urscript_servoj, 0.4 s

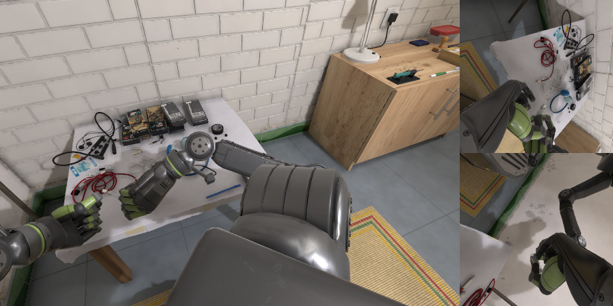R joints -19 44 18 124 97 -58 -129, 403 -258 124, 88 23 -41, -29 95 -9, 2, tips 18 34 106, 18 57 108, 6 44 64, -10 42 57, -21 41 52. L joints 41 -5 -48 87 52 -71 116, 430 -231 150, -26 -95 -13, -50 2 87, 19, tips 16 -23 106, 17 -71 107, 6 -44 74, -10 -40 66, -22 -39 60. Torso joints 9. Camera 52 -76 584, 28 -65 -70, -92 -40 0
servoj([-0.3240, 0.7723, 0.3155, 2.1637, 1.6999, -1.0049, -2.2568]) # right
rq_move(250) # right
set_thumb([0.018, 0.034, 0.106]) # right
set_index([0.018, 0.057, 0.108]) # right
set_middle([0.006, 0.044, 0.064]) # right
set_ring([-0.010, 0.042, 0.057]) # right
set_little([-0.021, 0.041, 0.052]) # right
servoj([0.7216, -0.0791, -0.8316, 1.5245, 0.9148, -1.2326, 2.0251]) # left
rq_move(204) # left
set_thumb([0.016, -0.023, 0.106]) # left
set_index([0.017, -0.071, 0.107]) # left
set_middle([0.006, -0.044, 0.074]) # left
set_ring([-0.010, -0.040, 0.066]) # left
set_little([-0.022, -0.039, 0.060]) # left
set_torso([0.009])

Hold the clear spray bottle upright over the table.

rq_move(255) # right
set_thumb([0.018, 0.037, 0.105]) # right
set_index([0.019, 0.053, 0.106]) # right
set_little([-0.022, 0.042, 0.051]) # right
servoj([0.7725, -0.0787, -0.9652, 1.4715, 0.9402, -1.1100, 2.0748]) # left
rq_move(214) # left
set_thumb([0.017, -0.026, 0.106]) # left
set_index([0.017, -0.068, 0.107]) # left
set_middle([0.006, -0.043, 0.074]) # left
set_little([-0.021, -0.039, 0.060]) # left
